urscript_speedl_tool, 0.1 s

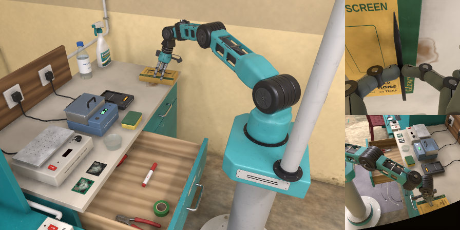R -58 694 1354, -24 97 1, -25 -5 -97, 1, tips 0 -10 108, 19 68 120, 0 5 109, -19 68 120. Camera 921, 0 59 81, 100 0 0

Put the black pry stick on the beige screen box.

speedl(in_tool([-0.005, -0.003, 0.021, 0.00, 0.00, 0.00]), a=5)
rq_move(255)
set_thumb([0.000, 0.000, 0.000])
set_index([0.000, 0.000, 0.000])
set_middle([0.000, 0.000, 0.000])
set_ring([0.000, 0.000, 0.000])
